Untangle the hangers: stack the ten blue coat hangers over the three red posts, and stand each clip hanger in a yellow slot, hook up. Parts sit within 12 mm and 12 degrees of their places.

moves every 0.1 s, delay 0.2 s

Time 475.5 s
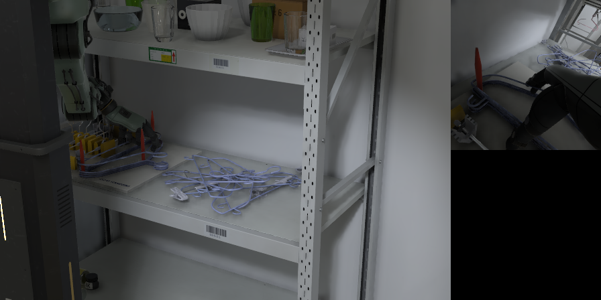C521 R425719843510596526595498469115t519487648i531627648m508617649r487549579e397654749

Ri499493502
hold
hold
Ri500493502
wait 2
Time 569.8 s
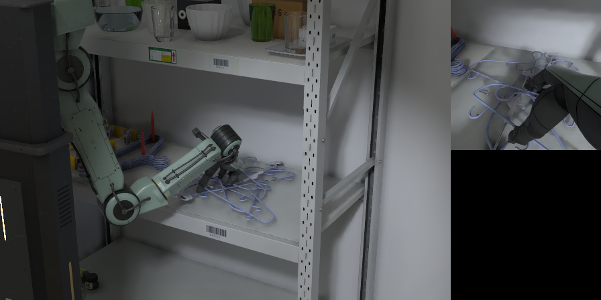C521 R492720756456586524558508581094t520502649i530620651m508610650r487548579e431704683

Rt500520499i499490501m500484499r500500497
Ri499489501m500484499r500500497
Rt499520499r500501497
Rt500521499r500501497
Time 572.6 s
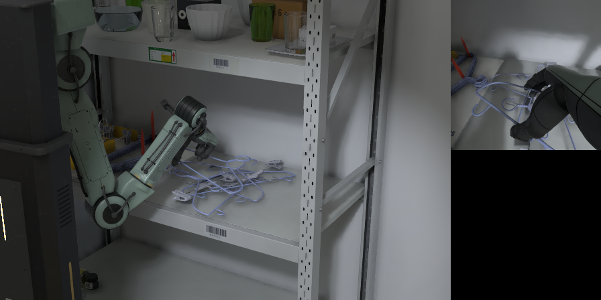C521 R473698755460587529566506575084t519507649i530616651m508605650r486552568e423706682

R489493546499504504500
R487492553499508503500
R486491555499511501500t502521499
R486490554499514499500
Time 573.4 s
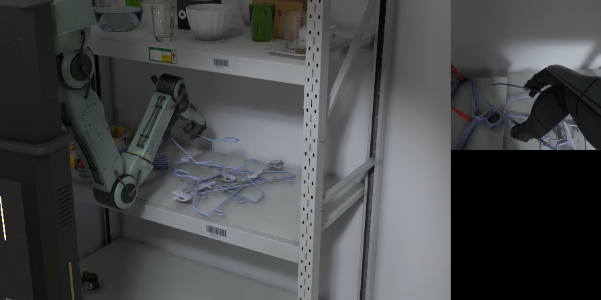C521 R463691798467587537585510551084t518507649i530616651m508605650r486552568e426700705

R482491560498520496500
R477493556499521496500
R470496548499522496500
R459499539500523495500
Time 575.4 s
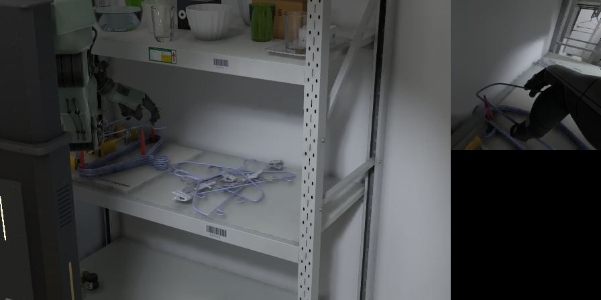C521 R427697845519587545595495470084t520507649i530616651m508604649r486552568e396677744

R499532500498500496500
R499534500497500495500
R499526500497500496500
R500515500498500497500
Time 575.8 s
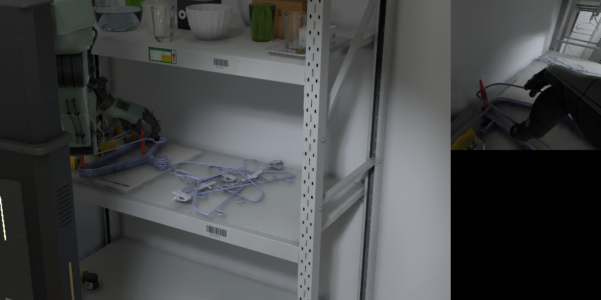C521 R428711846524587543595489470084t519507649i530616651m508605649r486552568e395679742

R500506500
hold
hold
Rt500510500i500495501m500495500
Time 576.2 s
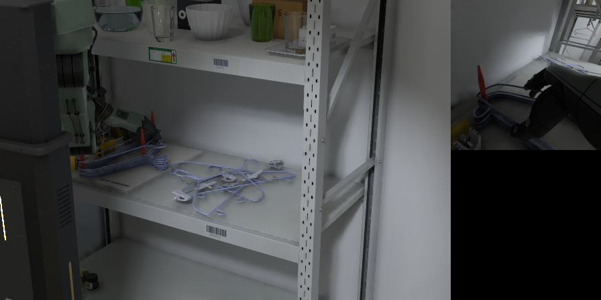C521 R428715845526587541594486470085t519506649i531616651m508605650r486552568e395678743

Rt499500500i500499500m500499500
Rt500499500i500501500m500501500
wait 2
Rt501500500i500501500m500501500
Rt500495500i500503499m500505500r500500501
Rt500487500i500505499m500513500r500498505
Rt500486500i500505499m500515500r500499506
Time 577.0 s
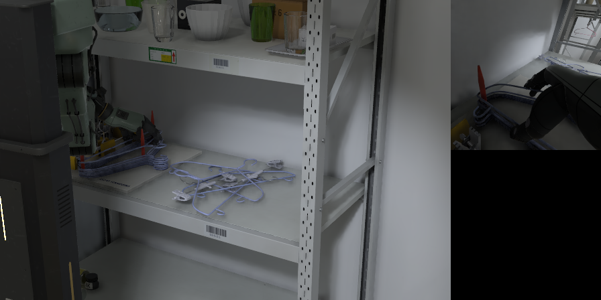C521 R428715845526587541594486470091t519503649i531619651m508609650r486552568e395678743

Rt500492499i500504499m500509500r500499506
R500500500t500498500m500502500r501499506
Rr501498505
Rr500498504
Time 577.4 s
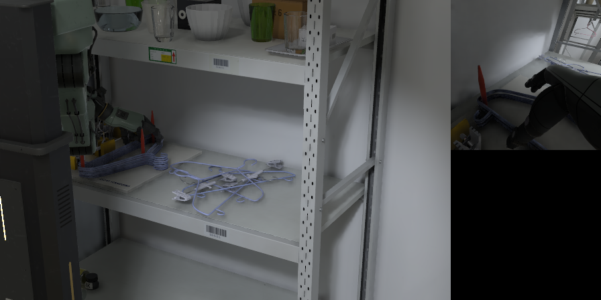C521 R428715845526587541594486470114t519490648i531624649m508622650r486550576e395678743

Rr500499502
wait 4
R500498500
R500494500i500499500
R500485500i500498501
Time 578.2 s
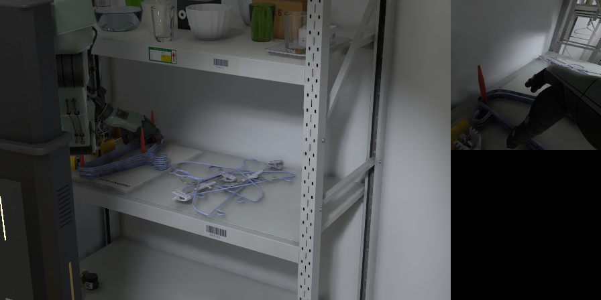C521 R428715845526587541594486470113t519491649i531625649m508622650r487548580e395678743

R500472500i500498500
R500470500i500498500
R500481500
R501492500
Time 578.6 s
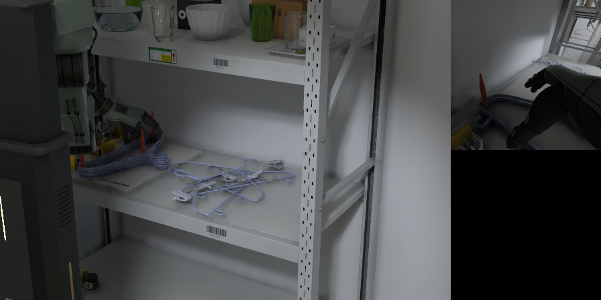C521 R428706846526587541594486470112t519491649i531622650m508622650r487548580e395677744

R501497500
R500499500
hold
hold
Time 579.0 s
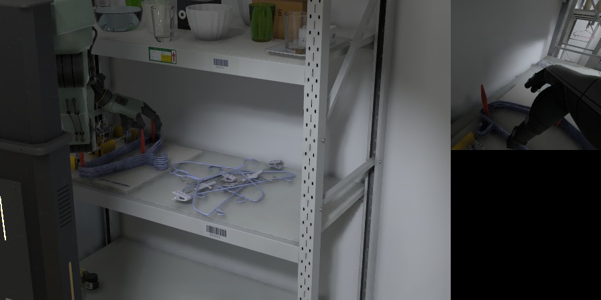C521 R428703845526587541594486470112t519491649i531622650m508622650r487548580e395677744

R505501498499500500500t500504500i500495500m500496500
R513501495498501501500t500507500i500492500m500493500
R526503489495503501500t500510500i500490500m500491500
R538504483493504502500t500510500i500490500m500490500
R547506479491505503500t500510500i500490500m500489500
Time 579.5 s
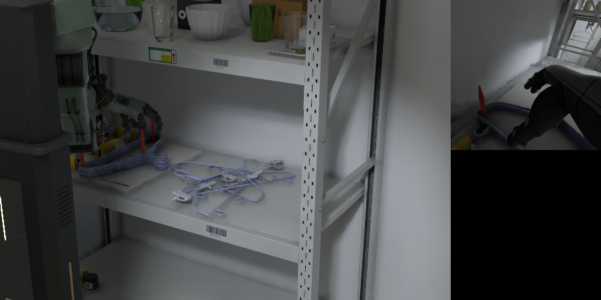C521 R432703844526588539594486469099t519497649i530614650m508616650r487548580e397677744

R551507477490505502500t500510500i500490500m500489500
R552506477490505502500t500511500i500490500m500490500
R552506477491505502500t500510500i500490500m500490500
R552506477491505502500t500510500i500490500m500489500
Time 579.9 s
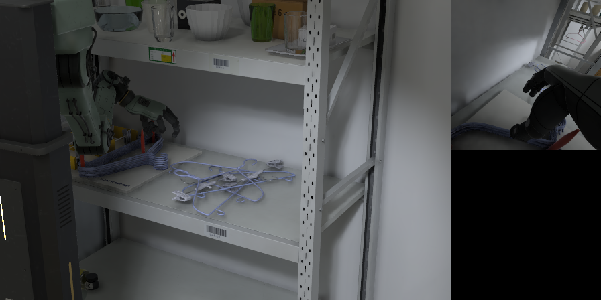C521 R453706833525594524592484464073t519510649i530601650m508602650r487548580e408678743

R551506477490505503500t500510500i500489500m500489500
R549505478491505503500t500509500i500489500m500489500
R548505477494506503500t500509500i500489500m500490500
R549503474498507504500t500510500i500495500m500495500
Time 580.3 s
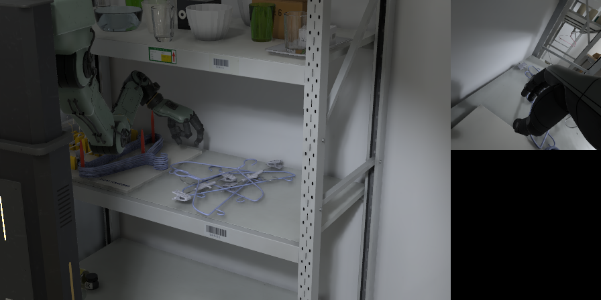C521 R476709823522597508590483460046t519522649i530587650m508588650r487548580e420677743

R550502472500508505500t500505500i500495500m500495500
R550503470501509506500t500504500m500496500
R550503470502509507500i500499500m500499500
R550502469503509507500t501510498i500496499m500496499r500500498
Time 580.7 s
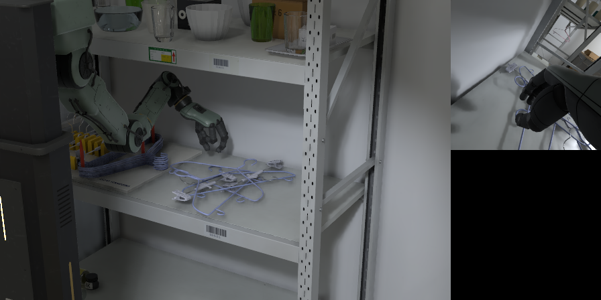C521 R497711810515599503586489450028t519532649i531578650m508580650r487548580e433675741

R549501470503509506500t500501500i500499500m500499500r500500501
R546501472502508506500t500499500i500501500r500500501
R541502475502507505500
R528501483502505503500t500499500i500501500
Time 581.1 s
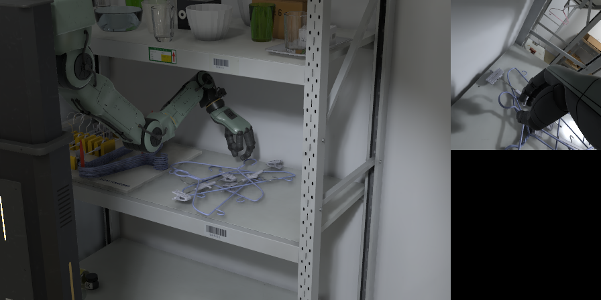C521 R519712797505600506579500439020t520536648i531576650m508577650r487548579e447672737

R515500490501503501500
R506500496
hold
hold
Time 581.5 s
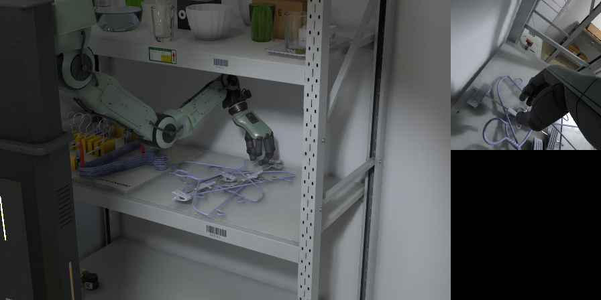C521 R530713790500600508575505434023t519535649i531578650m508577650r487548580e453670735

R501503501502500503500
R502508502504500507500
R504513503508500510500
R505517504510500512500
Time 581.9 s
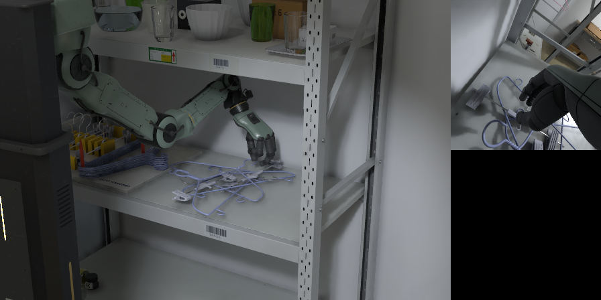C521 R530714791497599510574509434023t519535649i531577650m508577650r487548580e455668735

R503518504509499511500
R502517504507499509500
R500513503504500505500
R499508502502500501500
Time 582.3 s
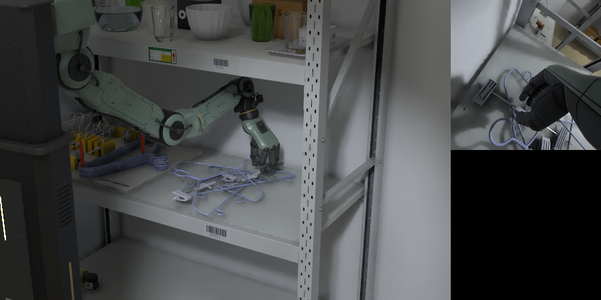C521 R531721793481596522572529437023t519535649i531577650m508577650r487548580e460666733

R498505501
hold
hold
hold
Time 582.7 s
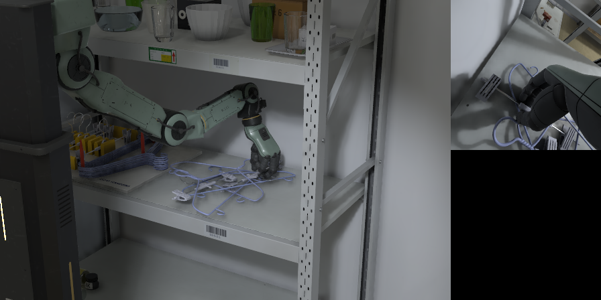C521 R530724794478594525571533438023t519535648i531577650m508577650r487548580e460666732

Rt500503500i500497500m500497500
Rt500505500i500496500m500495500
Ri500496500m500495500
Rt500504500i500496500m500495500
Rt500504500i500496500m500495500
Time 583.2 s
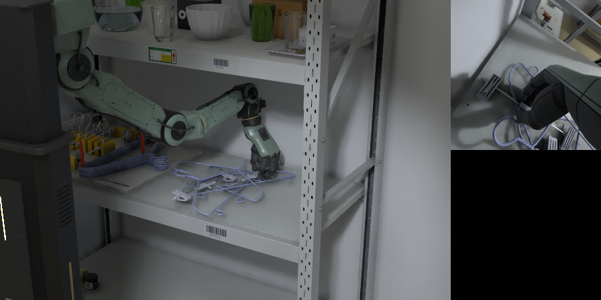C521 R530724794478594525571533438015t520539649i531574650m508573650r487548580e460666732

Rt500504500i500496500m500495500
Rt500499500i500495500m500495500
Ri500495500m500499500
Ri500495500
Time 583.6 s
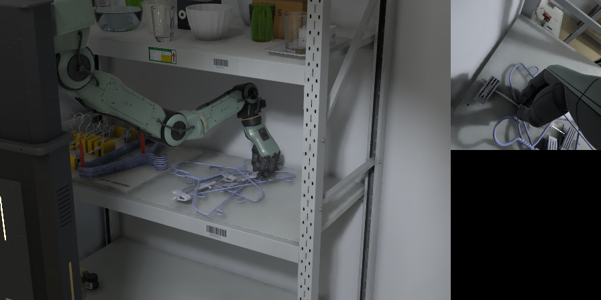C521 R530724794478594525571533438008t520541649i531569650m508568651r487548580e460666732

Ri500495500m500501499
Rt501509498i499497499m500495498r500500499
Rt502519494i498494497m499490496r500500496
Rt502525491i498491495m499488495
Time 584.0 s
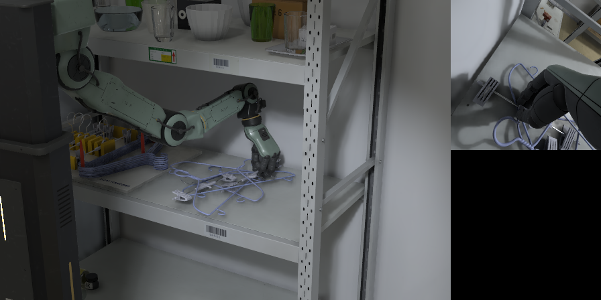C521 R530724794478594525571533438006t520540649i531564650m508567649r487548580e460666732

Rr500500496
R500500500i498490496r500500497
Rm499488495r500500497
Rr500500497
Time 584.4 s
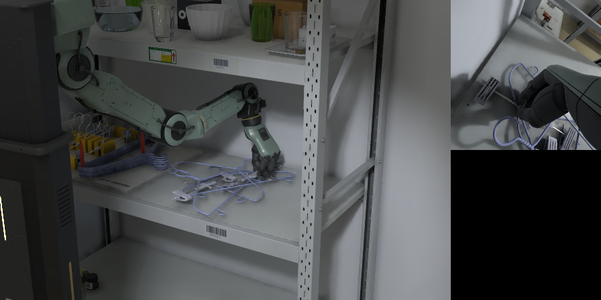C521 R531724794478594525571533438003t519543648i531564649m508565649r487548575e460666732

Rm499488494r500501497
hold
Rr500501497
hold
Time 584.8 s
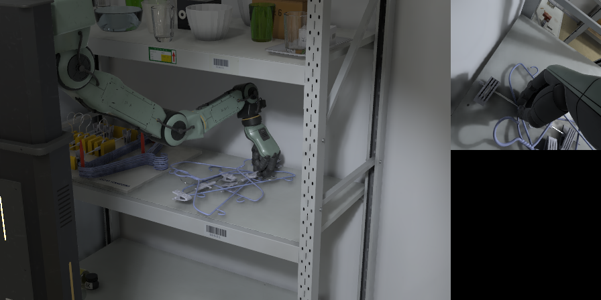C521 R531724794478594525571533438003t519542648i531564649m507565650r487549571e460666732

hold
R498497498504503500500r500502498
R496494495508506501500
R495491491512508501500
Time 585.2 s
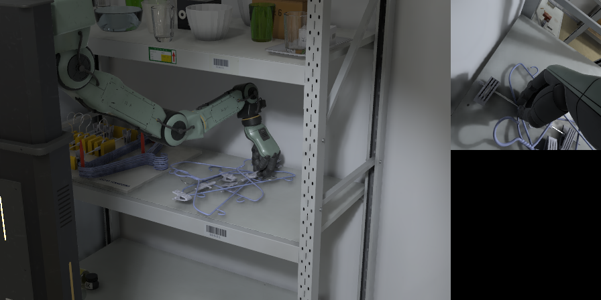C521 R530724794479594527570534437003t519542648i530564649m507565650r487550568e460668731

R495487489515509501500
R497483488516508500500
R499480489516507498500
R500480489515506497500
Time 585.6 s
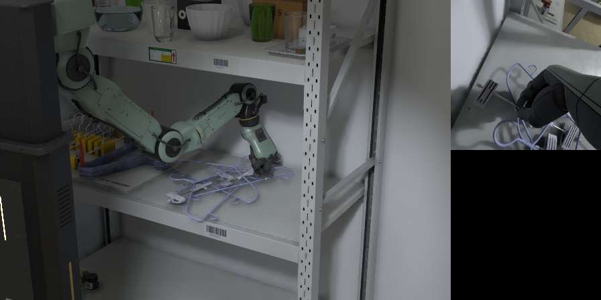C521 R529718790484586549563547438003t519542648i530563649m507565650r487552567e456679721

R501480489514506497500
R501479489515506497500
R500479490516505496500
R498480493515502494500
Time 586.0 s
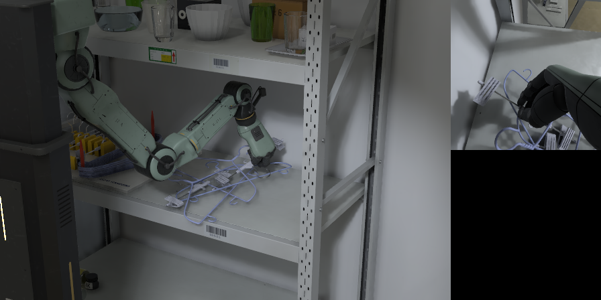C521 R529708786494573568560558444002t519542648i530563649m507565650r487552567e452687712

R496481496514499492500
R494482500514495490500
R492484503512492488500
R493488503509492489500
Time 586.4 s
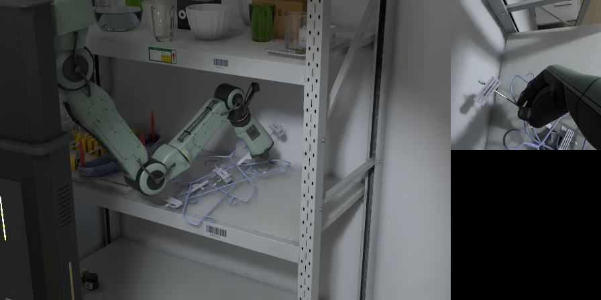C521 R528698785500556583568561459002t519542648i530563649m507565650r487552567e445694703

R495492503507494492500
R498496502504497496500
R499499500
R500500500501500500500
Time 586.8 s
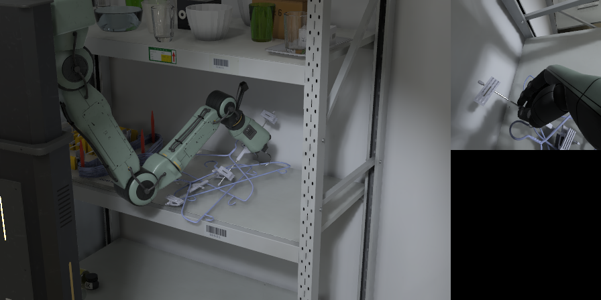C521 R526694787499547588578555471002t519542648i530563649m507565650r487552567e441697699

R500500500
hold
R499499500
R498496501502498497500
R496493502505496493500
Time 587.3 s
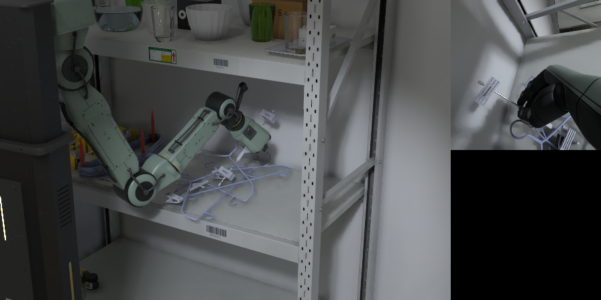C521 R526694787499547589579555472002t519542648i530563649m507565650r487552567e440698698

R494490503508493490500
R492486504511491487500t504523492i498492497m500487493
R492484505513490486500
R493484506512491485500
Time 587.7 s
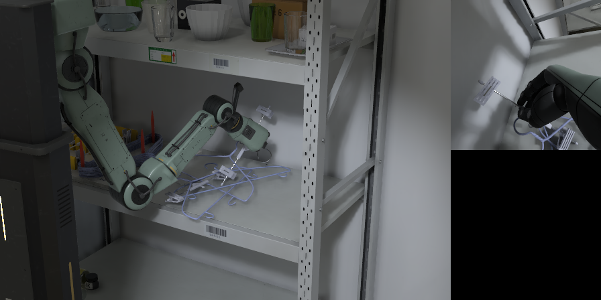C521 R524690788497539592587547483002t519542648i530563649m508565650r487552567e436700694

R497485507506498488500
R501486508499505491500
R505487509494511494500
R508489510490515497500
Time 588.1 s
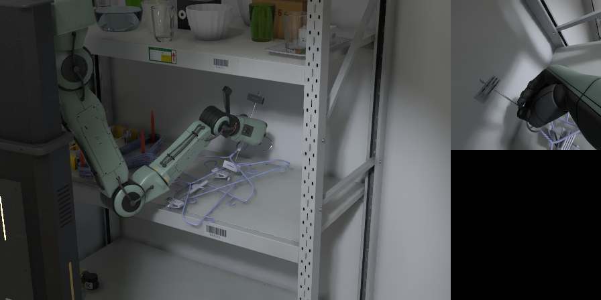C521 R521683791496529596595530495002t520543648i530564650m510564649r487552567e432702692

R509488511489517497500
R510488511488517497500
R510489512488518498500
R511490512489517499500
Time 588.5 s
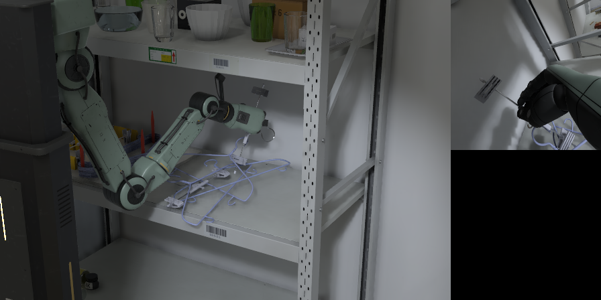C521 R526678795519542589593521470002t520543648i530564650m510564649r487552567e435698703

R514494510494510502500
R519499508500502507500
R522504506503497510500
R523505505505495512500
